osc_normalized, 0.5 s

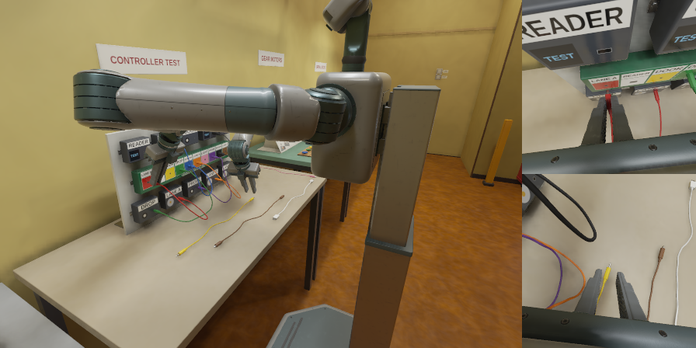R 476 -126 65, 8 -49 -87, -98 -18 1, 27. L 657 238 199, 50 0 -86, 0 -100 0, 10. Base. Camera -108 846 564, 45 -82 -35, -88 -48 1

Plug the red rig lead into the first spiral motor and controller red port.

[0.004, -0.020, -0.018, 0.001, 0.002, -0.021, 0.58, 0.013, 0.004, -0.005, 0.012, 0.001, 0.000, 0.99, 0.000, 0.000, 0.000]
